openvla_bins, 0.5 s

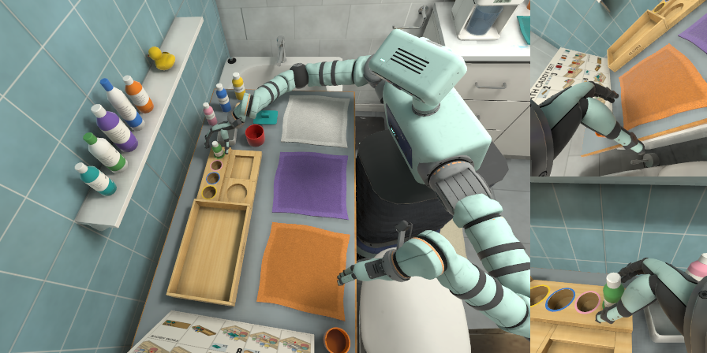R -178 -104 1031, -18 92 35, -91 -29 29, 69, tips 13 -2 105, 18 80 106, 4 80 106. L 236 245 698, 11 49 87, 98 -21 -1, 81, tips 13 10 103, 18 -89 104, 3 -89 105. Base. Camera 1693, -11 -49 -86

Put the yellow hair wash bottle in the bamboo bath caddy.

128 91 91 128 128 128 229 128 128 128 128 128 128 128 128 128 128 128 128 128 128 128 255 128 128 128 128 128 128 128 128 128 128 128 128
